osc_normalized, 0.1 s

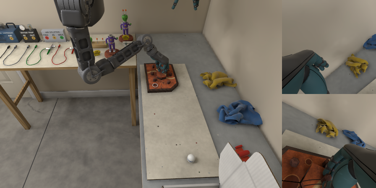R 439 -100 66, 5 1 -100, 95 -30 4, 9, tips 14 32 124, 24 57 125, 6 57 125, -10 43 56. L 532 3 412, 0 0 -100, -100 0 0, 96, tips 15 12 123, 21 -106 124, 4 -106 125, -13 -107 122. Base. Camera 362 -1014 762, -4 71 -71, 100 6 0

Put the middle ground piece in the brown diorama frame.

[0.000, 0.000, 0.000, 0.000, 0.000, 0.000, 1.00, 0.000, 0.000, 0.000, 0.000, 0.000, 0.000, 0.000, 0.000, 0.000, 0.000, 0.000, 0.000, 0.000, 0.000, 0.000, 0.000, 0.000, 0.000, -1.00, 0.000, 0.000, 0.000, 0.000, 0.000, 0.000, 0.000, 0.000, 0.000, 0.000, 0.000, 0.000, 0.000, 0.000, 0.000]
